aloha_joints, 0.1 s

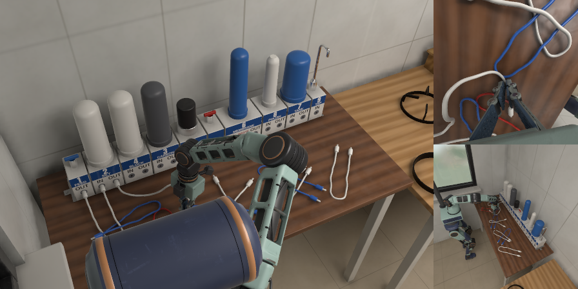R joints 48 66 57 100 -58 55 -85, 515 -45 29, -6 12 -99, -89 -45 0, 6. Torso joints 405. Base. Camera -308 193 1298, 62 -27 -74, -40 -92 -1
[0.843, 1.145, 0.993, 1.739, -1.010, 0.959, -1.484, 0.04, 0.405, 0.000, 0.000, 0.000]

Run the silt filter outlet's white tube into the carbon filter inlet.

[0.837, 1.156, 0.981, 1.735, -1.018, 0.948, -1.482, 0.27, 0.405, 0.000, 0.000, 0.000]
